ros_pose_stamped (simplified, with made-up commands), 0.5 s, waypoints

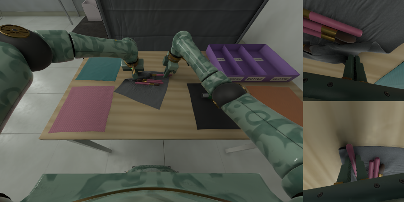R 660 -86 25, 9 22 -97, -100 0 -9, 12. L 668 95 24, 34 0 -94, 0 100 0, 3. Base. Head 0 57. Camera 187 0 464, 54 0 -84, 0 -100 0
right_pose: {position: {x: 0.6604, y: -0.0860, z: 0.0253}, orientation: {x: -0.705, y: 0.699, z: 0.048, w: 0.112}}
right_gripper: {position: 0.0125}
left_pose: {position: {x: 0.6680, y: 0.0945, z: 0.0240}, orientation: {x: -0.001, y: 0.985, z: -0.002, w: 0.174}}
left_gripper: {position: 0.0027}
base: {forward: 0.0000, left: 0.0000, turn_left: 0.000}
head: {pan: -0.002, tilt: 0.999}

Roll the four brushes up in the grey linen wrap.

right_pose: {position: {x: 0.6604, y: -0.0999, z: 0.0266}, orientation: {x: -0.705, y: 0.699, z: 0.047, w: 0.111}}
right_gripper: {position: 0.0082}
left_pose: {position: {x: 0.6682, y: 0.0948, z: 0.0240}, orientation: {x: -0.001, y: 0.985, z: -0.001, w: 0.174}}
left_gripper: {position: 0.0033}
head: {pan: -0.005, tilt: 0.998}
